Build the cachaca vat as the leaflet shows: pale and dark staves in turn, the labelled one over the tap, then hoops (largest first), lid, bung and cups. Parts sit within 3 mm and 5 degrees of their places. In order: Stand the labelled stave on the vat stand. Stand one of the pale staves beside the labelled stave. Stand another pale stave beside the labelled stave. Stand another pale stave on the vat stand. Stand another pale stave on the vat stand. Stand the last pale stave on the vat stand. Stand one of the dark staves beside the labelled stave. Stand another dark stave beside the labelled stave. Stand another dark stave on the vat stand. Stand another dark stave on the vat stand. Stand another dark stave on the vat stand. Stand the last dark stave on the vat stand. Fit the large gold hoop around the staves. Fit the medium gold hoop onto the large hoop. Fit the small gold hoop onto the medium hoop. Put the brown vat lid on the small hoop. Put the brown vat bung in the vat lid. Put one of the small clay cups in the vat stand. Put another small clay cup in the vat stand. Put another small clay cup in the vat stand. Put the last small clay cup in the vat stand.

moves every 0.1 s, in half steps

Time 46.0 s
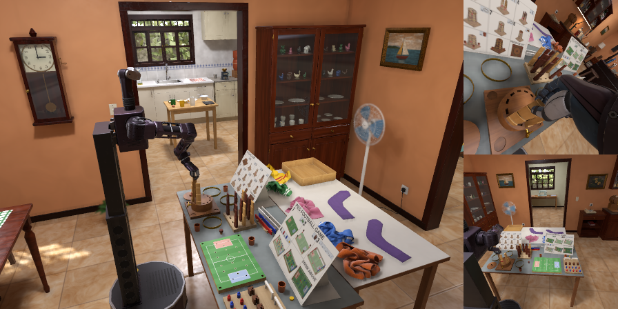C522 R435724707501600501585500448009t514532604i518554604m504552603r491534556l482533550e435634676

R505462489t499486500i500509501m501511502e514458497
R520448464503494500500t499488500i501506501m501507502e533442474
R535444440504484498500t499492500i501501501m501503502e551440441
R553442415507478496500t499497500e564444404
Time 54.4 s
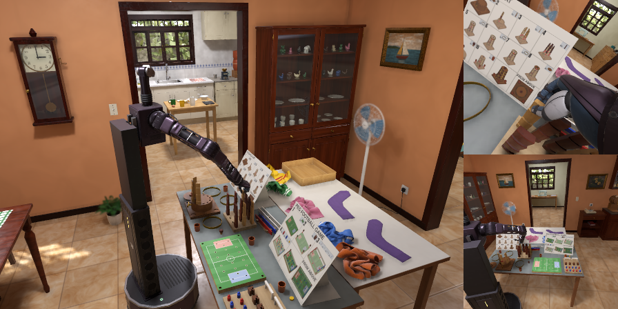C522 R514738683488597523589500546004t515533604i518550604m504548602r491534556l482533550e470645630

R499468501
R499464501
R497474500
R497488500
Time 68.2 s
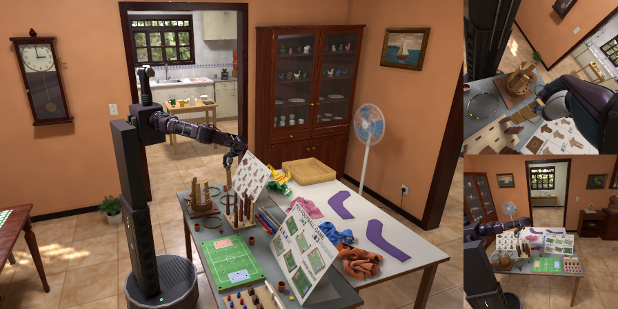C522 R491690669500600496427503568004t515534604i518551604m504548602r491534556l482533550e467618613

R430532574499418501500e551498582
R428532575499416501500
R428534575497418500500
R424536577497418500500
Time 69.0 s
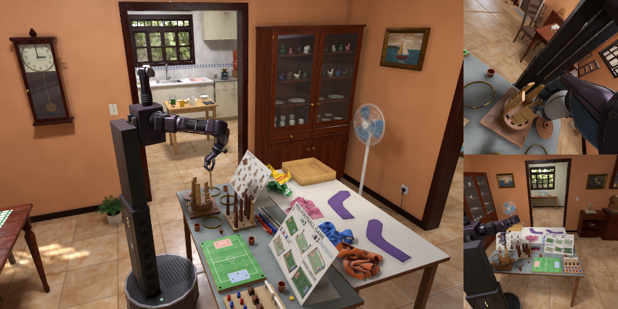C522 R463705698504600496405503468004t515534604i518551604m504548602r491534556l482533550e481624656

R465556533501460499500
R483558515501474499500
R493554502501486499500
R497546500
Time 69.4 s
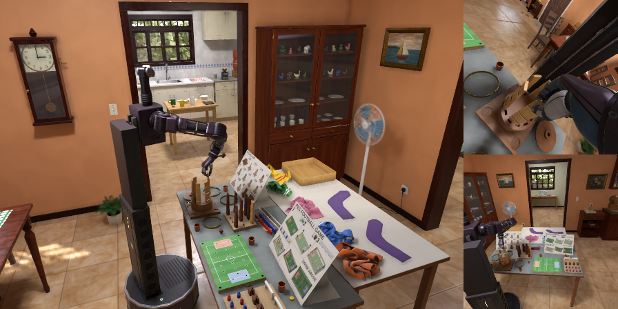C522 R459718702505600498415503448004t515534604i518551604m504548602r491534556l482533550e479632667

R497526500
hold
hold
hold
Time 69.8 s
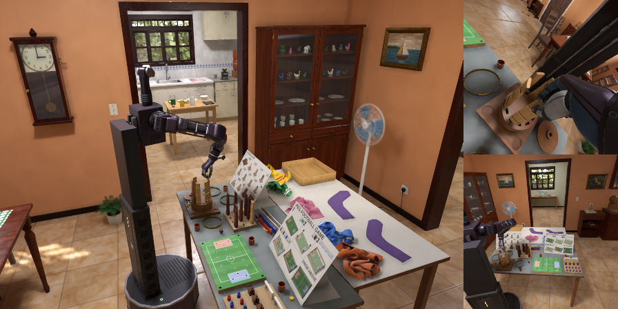C522 R459720702506600498415504448004t515534604i518551604m504548602r491534556l482533550e479634668

hold
R499500501
hold
R500500500
R500500497
R500500497
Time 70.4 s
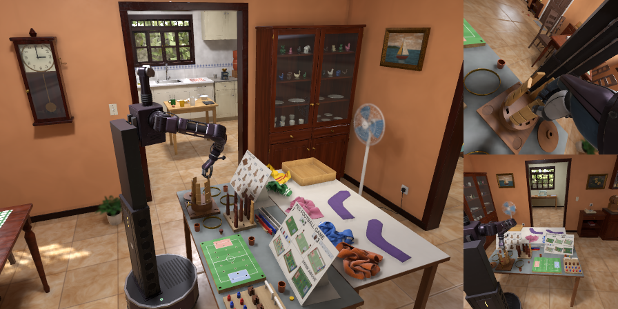C522 R459721702506600498414504448004t515534604i518551604m504548602r491534556l482533550e479634667

R500502497
R500504500
R499506501
R497506503
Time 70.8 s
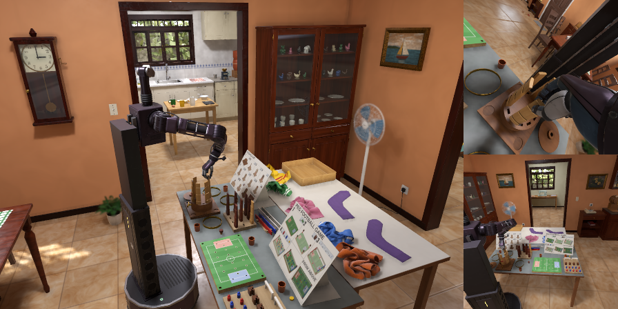C522 R460722702506600498414504448004t515534604i518551604m504548602r491534556l482533550e478635667

R497506500
R497506500
R497508500
R497510500
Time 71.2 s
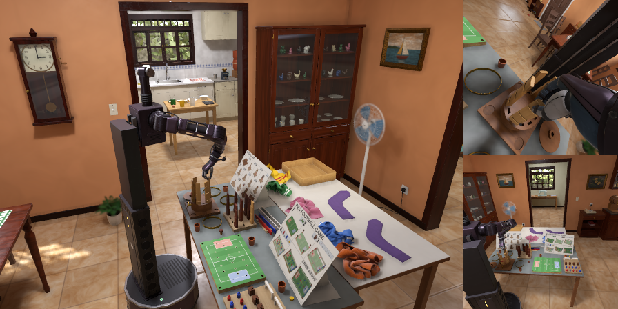C522 R460723702506600498414504448004t515534604i518551604m504548602r491534556l482533550e478636668

R497510500
R499510501
R497506503
R496502502
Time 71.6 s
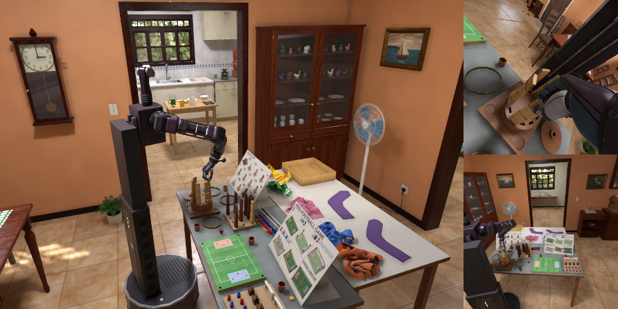C522 R460725702506600498414504448004t515534604i518551604m504548602r491534556l482533550e478637668

hold
hold
hold
Rt500507497i500496499m500497498
Rt500501500i500499500m500499500
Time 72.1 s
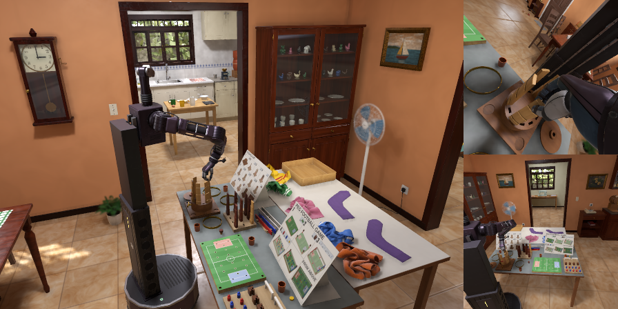C522 R460725702506600498414504448004t515534604i518551604m504548602r491534556l482533550e478637668

Rt500498500i500502500m500502500
R499496501t500496500i500504500m500504500
R499478501499502499500t499488500i500509501m500510502e506480500
R500458500499504499500t498487500i501509501m501510503
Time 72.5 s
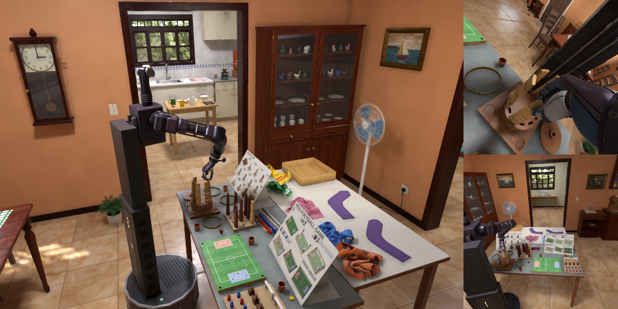C522 R460724702506600498414504449014t515528604i518556604m504553602r491534556l482533550e478636668

R504456496500516500500t498491500i501504501m501505502
R511466488501530501500i501499500m501501501
R530482474501546501500
R547494462499558501500m500500501
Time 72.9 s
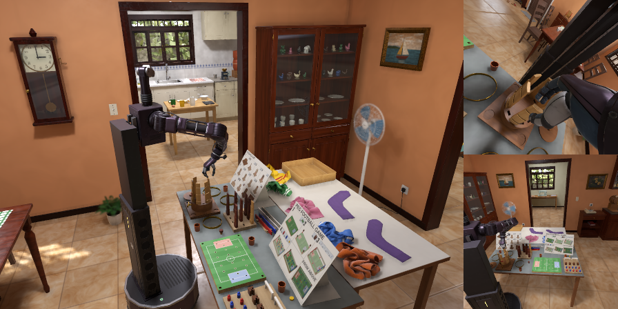C522 R462717700505600497408504462027t513520604i520560605m505559605r491534556l482533550e480631660

R557504455500570503500
R560508452501578501500
R560510452501582499500
R555512453501582499500
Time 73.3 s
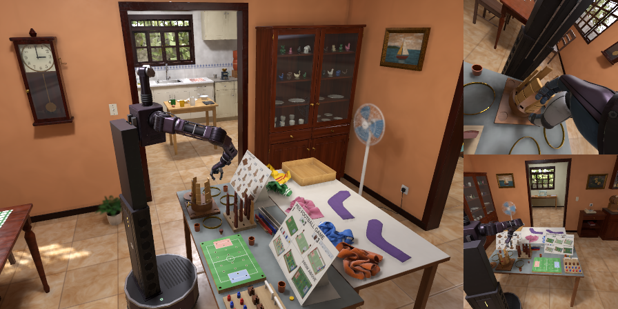C522 R475718689502600495402503519027t513519604i520559605m505559605r491534556l482533550e478632644

R553510456503582500500
R553510456503582500500
R553510456501582499500
R553510456501584499500
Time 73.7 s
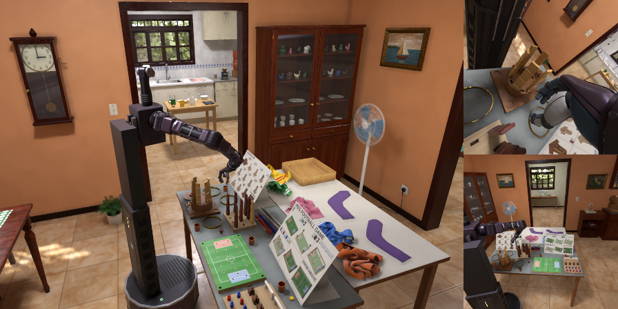C522 R487721681499600496428502570027t513519604i520559605m505559605r491534556l482533550e474633630

R551510458501582499500
R551510458501582499500
R550512459501580499500
R551510458501582499500
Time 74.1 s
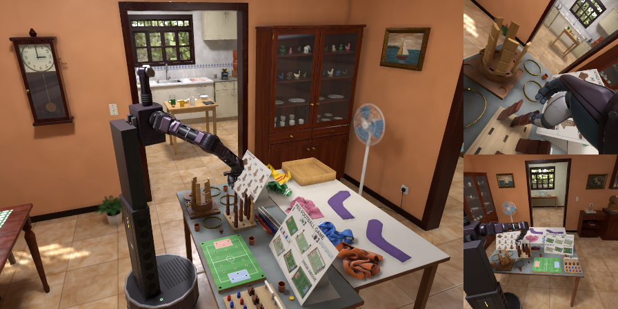C522 R498723672498600498479502598027t513519604i520559605m505559605r491534556l482533550e469633621

R551510458501582499500
R554510458500584497500
R556512456500582497500
R557512455500582497500
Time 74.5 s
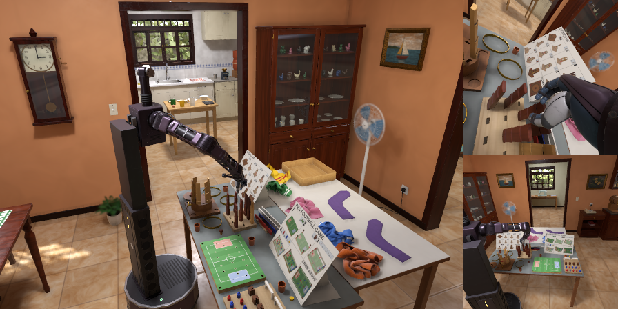C522 R509725663498600500536501593027t513519604i520559605m505559605r491534556l482533550e466633616

R558516453500582497500
R560516455498578496500
R556516459498568496500
R549516466500556497500
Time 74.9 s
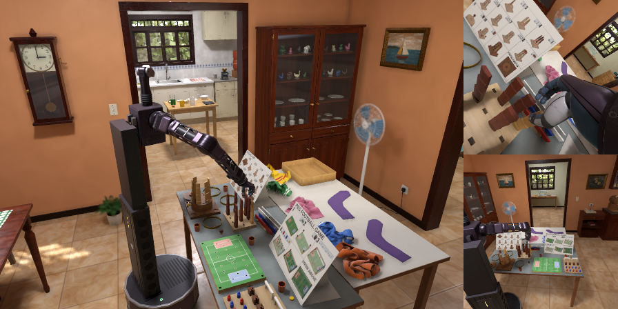C522 R522729653499600500579501561027t513519604i520559605m505559605r491534556l482533550e468633618

R535520475499536499500
R518522487499518499500
R507516496499506499500
hold
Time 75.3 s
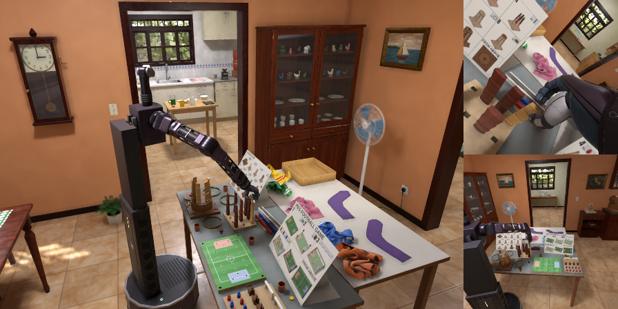C522 R527733649500600500589500546027t513519604i520559605m505559605r491534556l482533550e468637621

hold
hold
R499508504
R500520503
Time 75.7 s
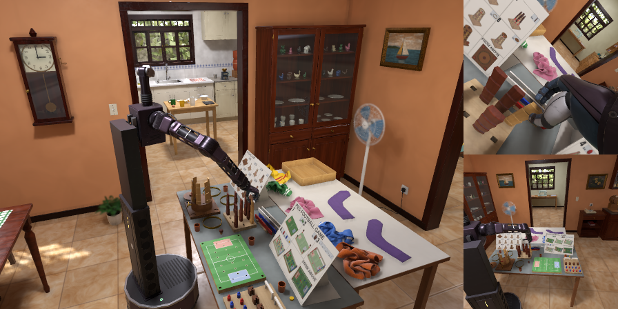C522 R527734649500600500589500546027t513519604i520559605m505559605r491534556l482533550e468638622

R499526501
R497522500
R496512502
hold
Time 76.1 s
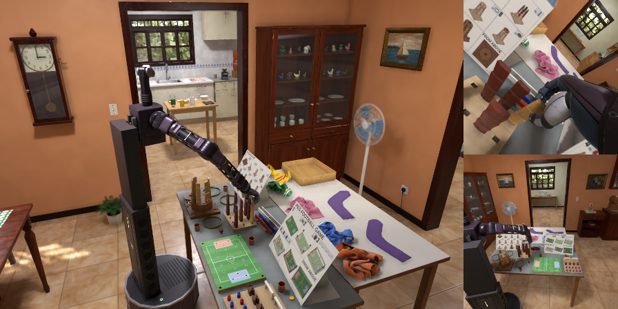C522 R527738649500600500589500546027t513519604i520559605m505559605r491534556l482533550e467643623

hold
hold
R499498501t500506501i499497501m498496501
Rt500509500i499494499m498493497
Rt501510499i499493498m499493497
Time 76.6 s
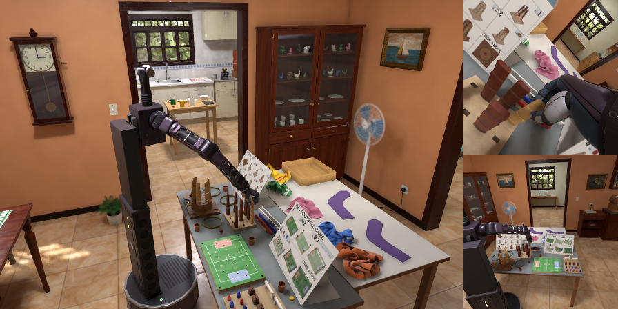C522 R527738649500600500589500546016t513525605i519554605m503554604r491534556l482533550e467643623

Rt502512498i499493498m500493497
Rt502511498i499494499m500494498
Rt502510498i499495499m500494498
Rt501511497i500493498m500494497
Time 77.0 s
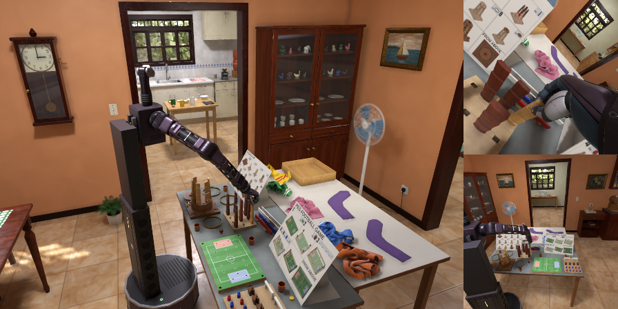C522 R527738649500600500589500546005t515533604i518550604m503549602r491534556l482533550e467643623

Rt500513496m501494497
Rt500515494
hold
Ri499493497
hold
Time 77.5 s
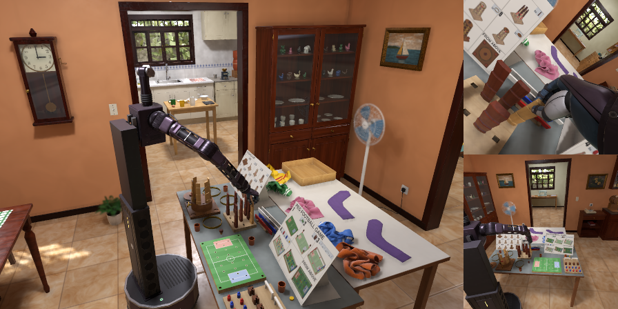C522 R527738649500600500589500546004t515534604i519550604m504549602r491534556l482533550e467643623

hold
R499490501
R499480501
R499468501
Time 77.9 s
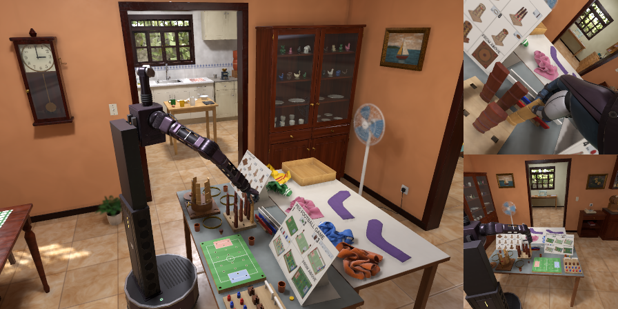C522 R527736649500600500589500546004t515534604i518551604m504549602r491534556l482533550e468641623

R497462503
R497472503
R497488503
hold
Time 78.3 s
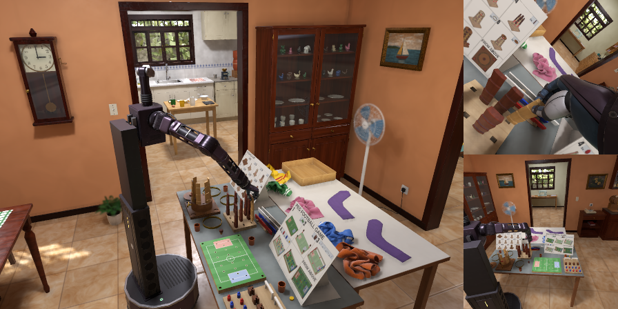C522 R527732649500600500589500546004t515534604i518551604m504549602r491534556l482533550e469636621

hold
R499476501500488500500
R499450501500472500500
R499420501500452500500
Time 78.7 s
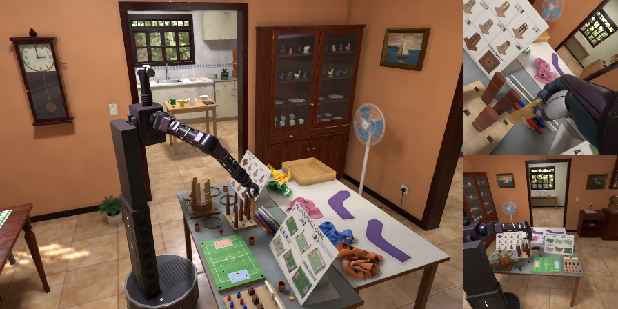C522 R527726649500600500582500557004t515534604i518551604m504549602r491534556l482533550e468633619

R496404502500438500500
R497390500500428500500
R496390502499422501500
R494392506499418501500
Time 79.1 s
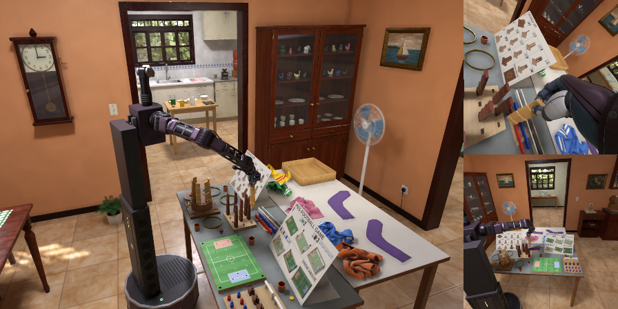C522 R527705649500600499544500590004t515534604i518551604m504549602r491534556l482533550e466624613

R490396513500418503500
R481408529500420503500
R470422543499418501500
R459446558499418501500e525480538
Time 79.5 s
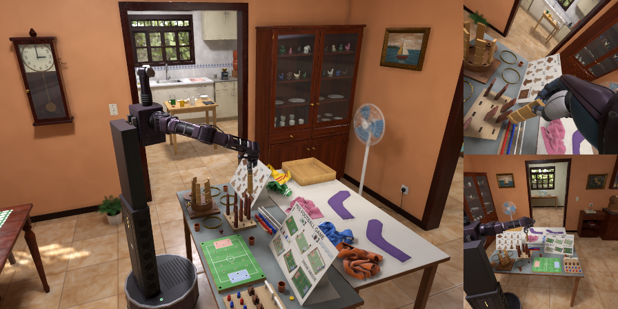C522 R523687655500600499488501599004t515534604i518551604m504549602r491534556l482533550e469619616

R451470569499418501500e528484546
R448492575499418501500
R445510575500418500500
R447520573500418500500
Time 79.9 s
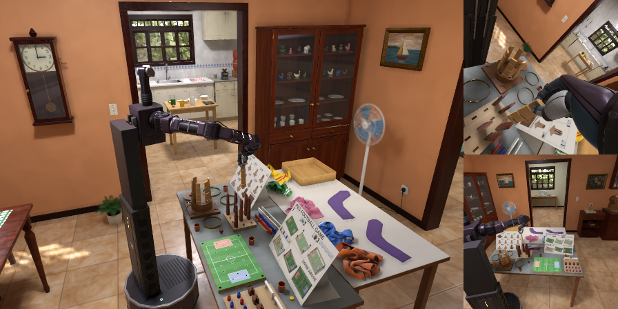C522 R513687669501600499436502577004t515534604i518551604m504549602r491534556l482533550e474617625

R447526571499418501500
R449526571499420501500e526506577
R448528569500420500500e528490590
R449526571500420500500e521484594
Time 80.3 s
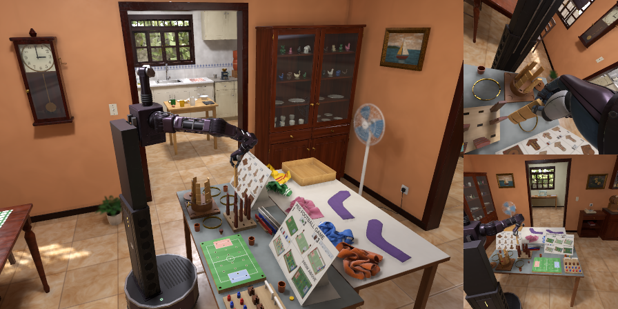C522 R503693683502600499404502530004t515534604i518551604m504549602r491534556l482533550e479618641

R448526569500420500500e515486597
R448526569500420500500e508494596
R448526569500420500500e502498599
R444530568499420499500
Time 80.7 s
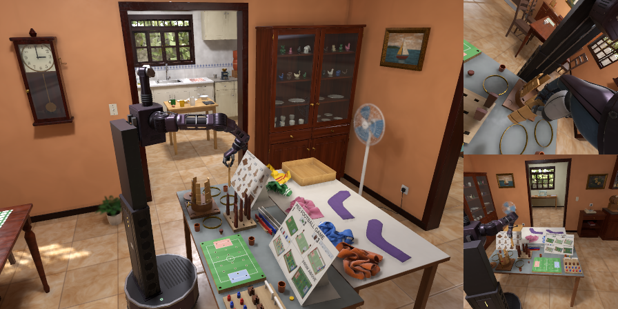C522 R493699697502600500404502473004t515534604i518551604m504549602r491534556l482533550e481616661

R439530567499420499500
R434532564501420499500
R426534560501420499500
R418536549501420499500
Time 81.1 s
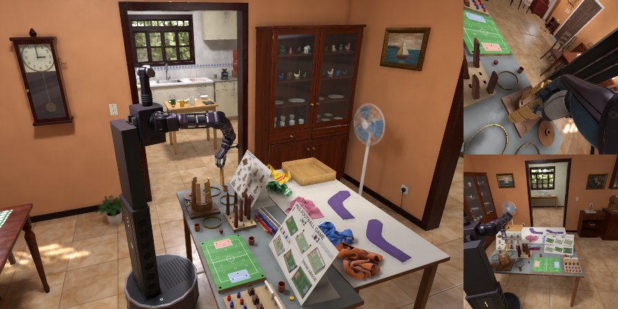C522 R479706710502600501433502425004t515534604i518551604m504549602r491534556l482533550e479618679

R408538539500420500500
R397538521500420500500e472500570
R393538503500424500500
R401536491500442500500
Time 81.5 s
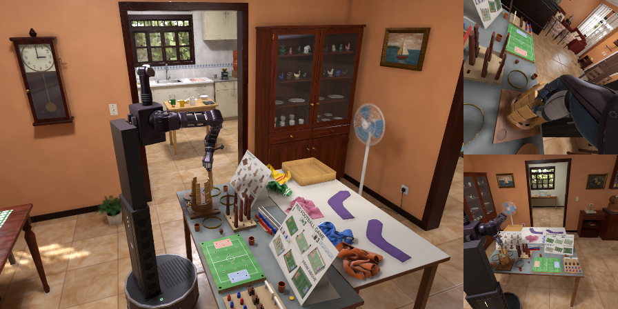C522 R459714713501600502483502402004t515534604i518551604m504549602r491534556l482533550e473620693

R416534489500462500500e482538527
R445532491500480500500e490538510
R470528494e494530503
R487516499501500501500
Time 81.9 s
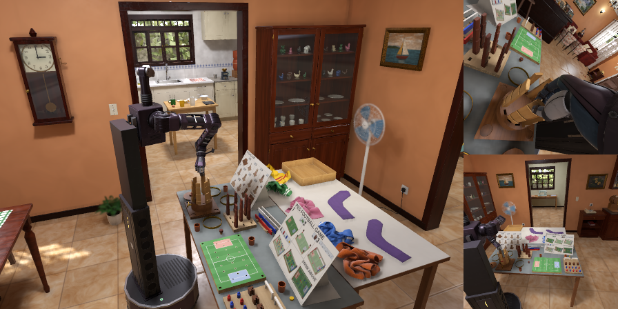C522 R449720711501600502495502400004t515534604i518550604m504549602r491534556l482533550e470626698

hold
hold
hold
hold
R499500499
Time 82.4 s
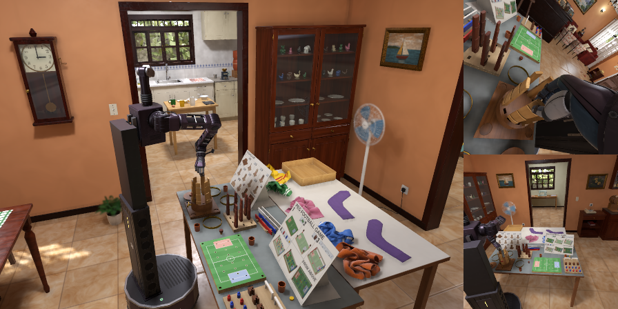C522 R449720711500600503495503400004t515534604i518550604m504549602r491534556l482533550e470627697

hold
R499500499
hold
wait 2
R499500501
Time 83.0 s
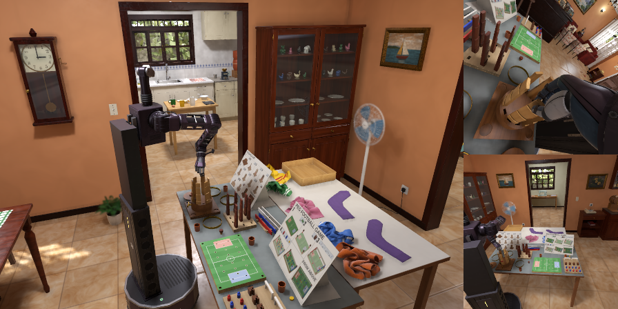C522 R449721711500600503495503400004t515534604i518550604m504549602r491534556l482533550e470627697

R500500503
R499500504
R499500504
R499502504
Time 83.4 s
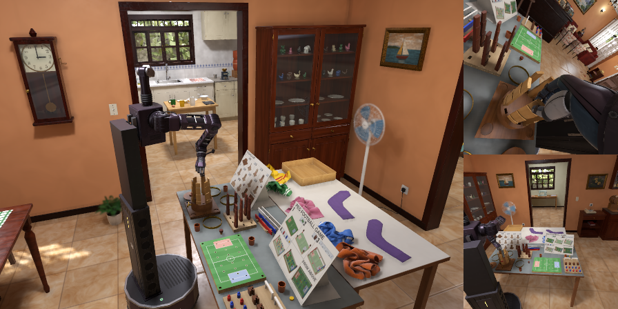C522 R449721712500600503495503400004t515534604i518550604m504549602r491534556l482533550e470627697

R499502501
R497504500
R497506500
R497508500
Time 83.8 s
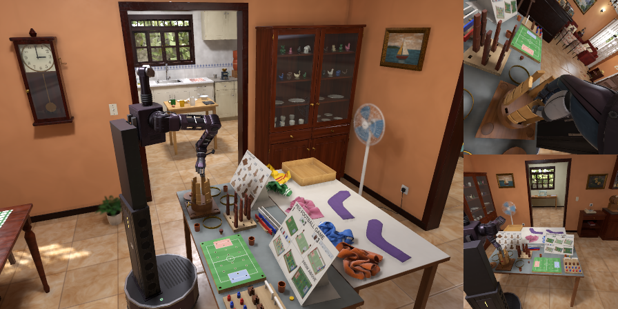C522 R449722712500600503495503400004t515534604i518550604m504549602r491534556l482533550e470628698

R497508500
R499508501
R499508501
R497508500
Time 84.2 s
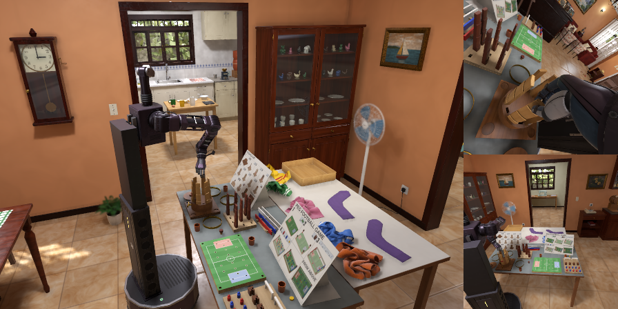C522 R450724712500600503495503400004t515534604i518550604m504549602r491534556l482533550e469629698

R497510500
R497508500
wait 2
Rt500511496i500495498m500496498
Rt500504499i500498500m500498500
Rt500499500i500501500m500501500
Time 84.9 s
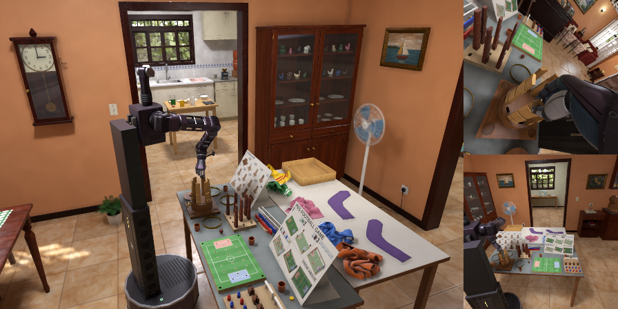C522 R449725712500600503495503400005t515533604i519551604m504549603r491534556l482533550e469631698

R499496501t500497500i500503500m500503500
R500480500t500495500i500505500m500505500
R504464498499504499500t499487500i500510501m500510502
R515456495500524497500t498489500i501507501m501507502
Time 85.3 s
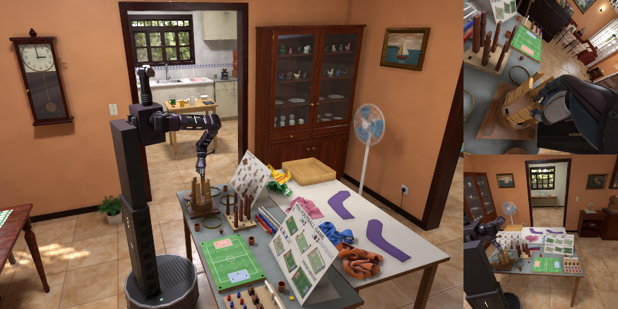C522 R450720711501600503493503400021t514524605i519559605m504557604r491534556l482533550e470628697

R527458492498548496500i501502501m501504502
R534462491498566496500
R535466489497574497500
R537470491497576497500
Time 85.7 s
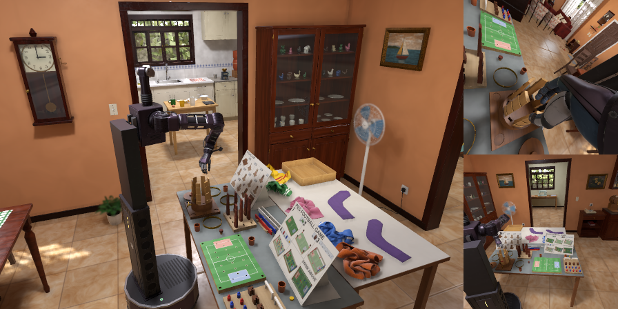C522 R458713709504600500449502414027t513520604i520559605m505559605r491534556l482533550e475623688

R537472491496576496500
R537474491496574496500
R537474491497572497500
R535476492497562497500e512488456
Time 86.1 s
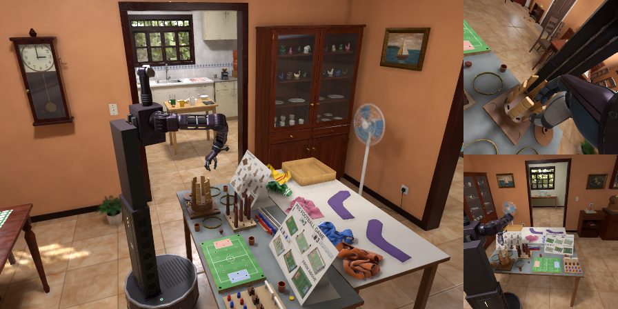C522 R466708707505600495413502451027t513519604i520559605m505559605r491534556l482533550e479621676

R530478492496548499500e508488466
R518486495497528500500e504494482
hold
hold
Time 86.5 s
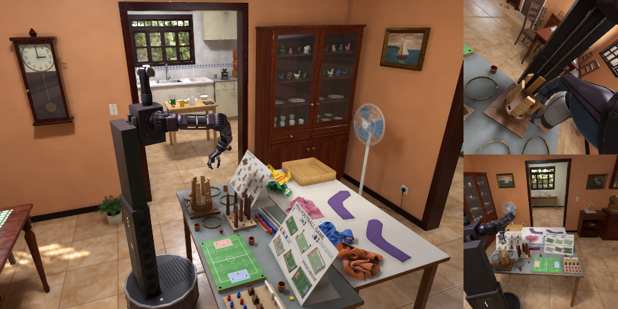C522 R469705706504600493406501467027t513519604i520559605m505559605r491534556l482533550e480619671

hold
hold
hold
B500501499
B497508490
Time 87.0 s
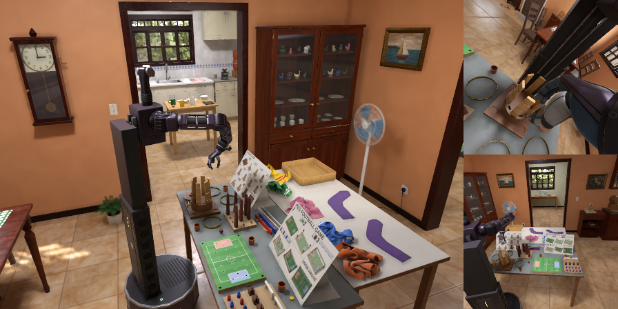C522 R469706706504600493406502467027t513519604i520559605m505559605r491534556l482533550e480619671

B491520473
B486533456
B483542444
B481546439
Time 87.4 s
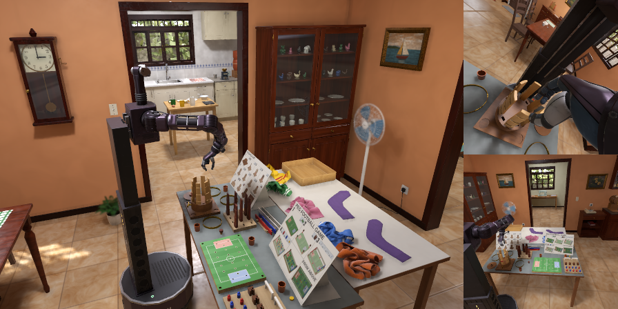C522 R458705701503600492402502479027t513519604i520559605m505559605r491534556l482533550e467619666

B482543442
B485536452
B490524468
hold
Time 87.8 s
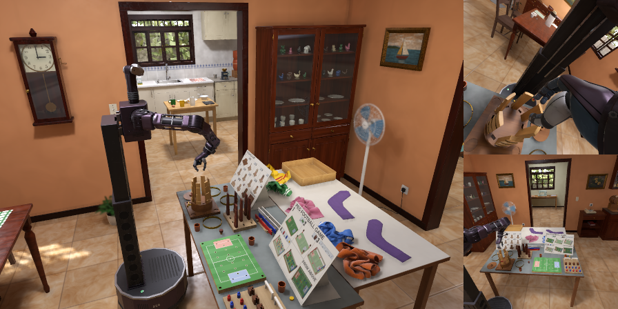C522 R447705698503600491400502492027t513519604i520559605m505559605r491534556l482533550e450619661

hold
hold
hold
hold
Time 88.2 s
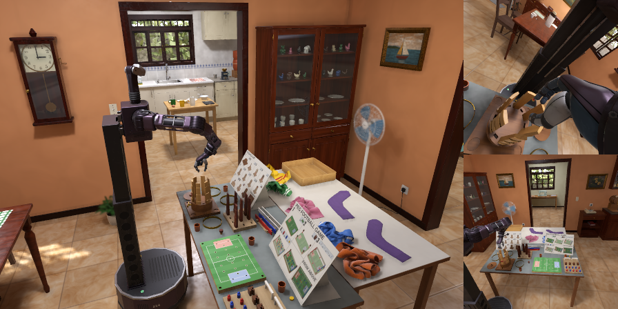C522 R449706697502600492400501492027t513519604i520559605m505559605r491534556l482533550e450619661

hold
hold
hold
hold
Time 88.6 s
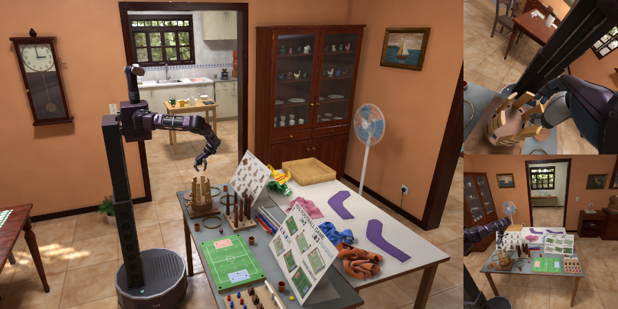C522 R448705697502600492400502491027t513519604i520559605m505559605r491534556l482533550e450619661

hold
R499500501500502500500
R504502498499512499500
R514508491497524500500
